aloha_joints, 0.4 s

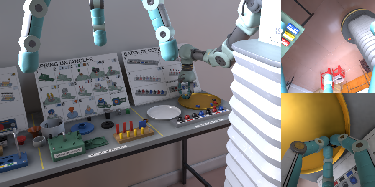R joints -9 45 61 50 62 -105 35, 112 -755 18, 0 -1 -100, 34 -94 1, 5, tips 0 -7 146, 11 6 146, -11 6 146. L joints 123 37 -109 80 -105 118 -90, 538 260 497, 0 0 -100, 0 -100 0, 142, tips 0 82 147, 71 -41 147, -71 -41 147. Torso joints 470. Base. Camera 536 581 553, -12 -93 -34, -99 15 -5
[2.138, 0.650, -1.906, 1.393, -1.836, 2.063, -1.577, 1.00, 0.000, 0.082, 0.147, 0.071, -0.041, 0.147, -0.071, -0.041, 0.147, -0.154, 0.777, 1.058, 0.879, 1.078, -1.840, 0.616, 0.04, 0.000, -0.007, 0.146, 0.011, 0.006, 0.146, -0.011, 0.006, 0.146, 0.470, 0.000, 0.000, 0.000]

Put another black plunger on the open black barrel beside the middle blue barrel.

[2.139, 0.651, -1.906, 1.394, -1.836, 2.063, -1.577, 1.00, 0.000, 0.082, 0.147, 0.071, -0.041, 0.147, -0.071, -0.041, 0.147, -0.172, 0.769, 1.095, 0.969, 1.125, -1.955, 0.689, 0.00, 0.000, -0.003, 0.145, 0.003, 0.002, 0.143, -0.005, 0.003, 0.143, 0.470, 0.000, 0.000, 0.001]
